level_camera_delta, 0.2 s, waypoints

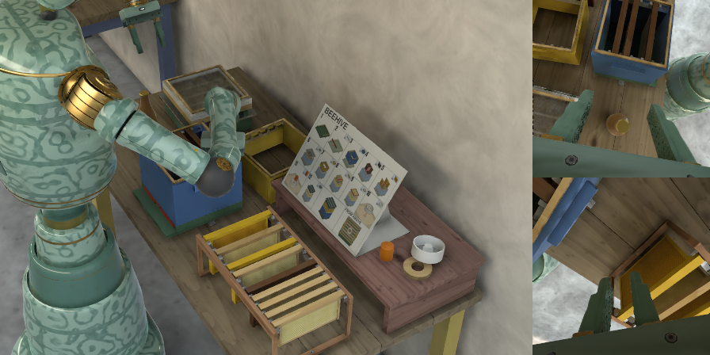R -113 1428 1739, -1 99 -16, 100 0 -6, 21. L -334 1279 2150, 30 82 -50, -86 0 -51, 62. Base. Camera 1664, 0 64 77, 100 0 0

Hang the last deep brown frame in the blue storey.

R527501450499520500500 L500500500500500500500 B500500500
